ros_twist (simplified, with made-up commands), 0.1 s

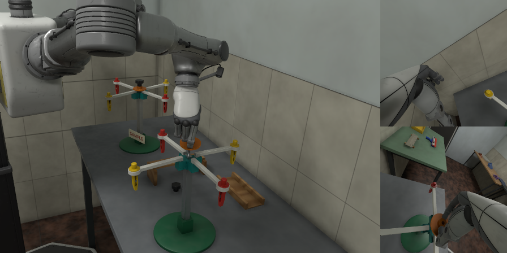R 318 -521 311, 13 16 -98, -62 -76 -21, 10, tips 16 31 122, 19 66 124, 7 48 70, -11 45 62. L 659 230 432, 0 0 -100, -100 0 0, 104, tips 9 10 133, 25 -112 135, 7 -113 135, -11 -113 131. Base. Camera -200 -1175 705, 57 72 -39, 80 -60 5

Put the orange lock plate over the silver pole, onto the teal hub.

right_twist: {linear: {x: -0.007, y: 0.005, z: -0.025}, angular: {x: 0.05, y: 0.00, z: 0.00}}
right_gripper: {position: 0.000}
right_thumb: {thumb_x: 0.000, thumb_y: 0.000, thumb_z: 0.000}
right_index: {index_x: 0.000, index_y: 0.000, index_z: 0.000}
right_middle: {middle_x: 0.000, middle_y: 0.000, middle_z: 0.000}
right_ring: {ring_x: 0.000, ring_y: 0.000, ring_z: 0.000}
left_twist: {linear: {x: 0.000, y: 0.000, z: 0.000}, angular: {x: 0.00, y: 0.00, z: 0.00}}
left_gripper: {position: 0.104}
left_thumb: {thumb_x: 0.000, thumb_y: 0.000, thumb_z: 0.000}
left_index: {index_x: 0.000, index_y: 0.000, index_z: 0.000}
left_middle: {middle_x: 0.000, middle_y: 0.000, middle_z: 0.000}
left_ring: {ring_x: 0.000, ring_y: 0.000, ring_z: 0.000}
cmd_vel: {linear: {x: 0.000, y: 0.000}, angular: {z: 0.00}}
